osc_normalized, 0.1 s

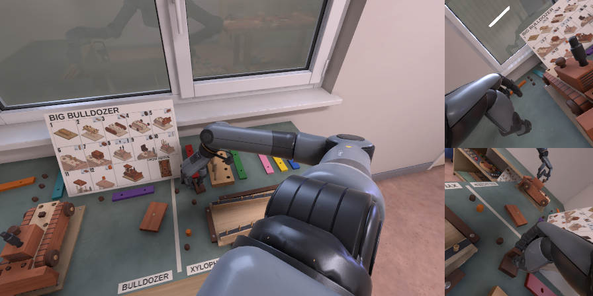R 426 -416 38, 0 0 -100, 58 81 0, 5, tips 16 36 123, 24 57 125, 6 58 124, -13 40 60. L 742 123 126, 24 -24 -94, -68 65 -34, 35, tips 17 -11 123, 27 -81 125, 6 -44 75, -13 -41 67. Base. Head -58 42. Camera 95 -71 637, 39 -63 -67, -85 -53 0

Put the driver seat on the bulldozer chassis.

[0.000, 0.000, 0.038, 0.000, 0.000, 0.000, 1.00, 0.000, 0.000, 0.000, 0.000, 0.000, 0.000, 0.000, 0.000, 0.000, 0.000, 0.006, -0.015, 0.000, 0.000, 0.000, 0.000, 0.000, 0.000, 0.27, 0.000, 0.000, 0.000, 0.000, 0.000, 0.000, 0.000, 0.000, 0.000, 0.000, 0.000, 0.000, 0.000, 0.000, 0.000, 0.000, 0.000]
